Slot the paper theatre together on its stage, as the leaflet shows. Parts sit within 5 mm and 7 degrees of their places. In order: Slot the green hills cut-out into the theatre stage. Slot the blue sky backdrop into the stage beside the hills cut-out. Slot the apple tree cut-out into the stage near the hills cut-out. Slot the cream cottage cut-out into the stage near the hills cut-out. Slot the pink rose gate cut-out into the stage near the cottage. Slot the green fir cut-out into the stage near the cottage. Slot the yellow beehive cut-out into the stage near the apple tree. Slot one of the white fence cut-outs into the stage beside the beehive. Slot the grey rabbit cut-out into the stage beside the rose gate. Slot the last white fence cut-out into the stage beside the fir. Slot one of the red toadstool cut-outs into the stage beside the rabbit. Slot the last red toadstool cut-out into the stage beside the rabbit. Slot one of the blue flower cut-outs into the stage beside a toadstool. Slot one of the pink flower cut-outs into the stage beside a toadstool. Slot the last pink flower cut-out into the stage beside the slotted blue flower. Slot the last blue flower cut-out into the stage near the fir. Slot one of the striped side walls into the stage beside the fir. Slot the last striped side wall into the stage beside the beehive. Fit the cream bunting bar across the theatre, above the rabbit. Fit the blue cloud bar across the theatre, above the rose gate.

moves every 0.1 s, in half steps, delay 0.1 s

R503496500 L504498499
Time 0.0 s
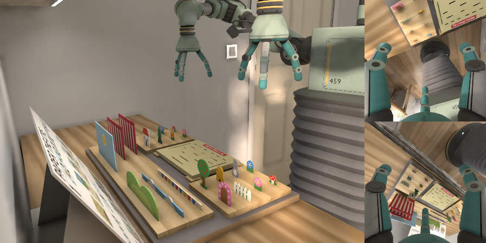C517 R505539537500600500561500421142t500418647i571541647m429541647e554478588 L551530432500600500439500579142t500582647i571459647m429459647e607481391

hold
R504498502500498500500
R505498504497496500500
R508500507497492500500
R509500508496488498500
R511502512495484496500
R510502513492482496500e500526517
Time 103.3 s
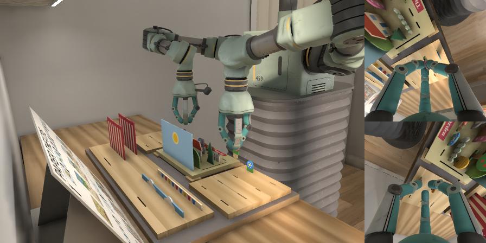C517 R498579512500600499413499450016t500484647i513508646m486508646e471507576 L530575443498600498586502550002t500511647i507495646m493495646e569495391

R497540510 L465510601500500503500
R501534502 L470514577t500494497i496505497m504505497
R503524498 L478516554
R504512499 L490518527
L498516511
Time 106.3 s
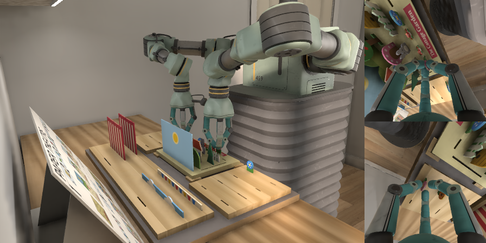C517 R497587514500600500413500450016t500484647i513508646m486508646e471511576 L523584462496600497586505550002t500511647i507496646m493496646e551501403

L504516502490500517500
L504512502490500517500
L504508502492500513500t500493497i498505498m503506498
hold
L504500499t500494497i494504496m506504496
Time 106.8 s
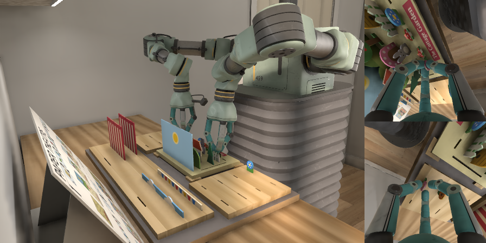C517 R497588514500600500413500450016t500484647i513508646m486508646e471511576 L523587463485598491585518549002t500510646i507496646m493496647e549501406

hold
hold
R503500500t500505500i497498500m504498500 L502498499t500498499i497502498m503502498
Lt500501500i500501500m500501500
Rt500505500i497498500m504498500 Lt500502500i502500500m498500500
Rt500505500i496498500m504497500 L500496497t500503500i503499500m497499500
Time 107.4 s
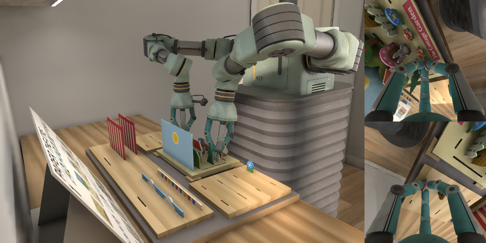C517 R497588514500600500413500450009t500488647i511506646m489507647e471512576 L523587463485598491585518549004t500512646i507495647m493495646e549501406

R503490500t500501500m504497500 L502488499t500504500i504498500m496498500
R503480500i501500500m505497500 L506478501t500504500i504498500m496498500
R503468500t500502499i499499499m502499499 L510468503t500502500i504498500m496498500
R504460499t500507497i495497497m504497497 L513460500502500499500
R509456488t500509496i492495496m505496496 L522454483503500498500
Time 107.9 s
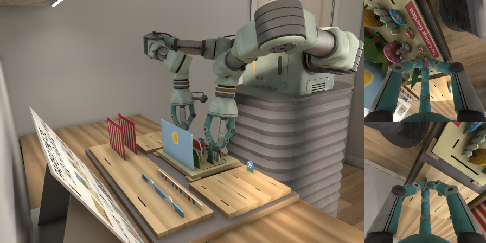C517 R497583514500600500413500450005t500489647i509506646m492505647e471509577 L524582463485598491585517549014t500516646i512492646m488492646e550498405

R515458474i493495497m505495496 L535454464504500495500
R527466445500500503500i496495498 L549464436506500491500
R537474420t500506497 L558476414509500486500
R541486407498500504500 L560496400510500483500
R539498411498500504500 L558512400508500484500
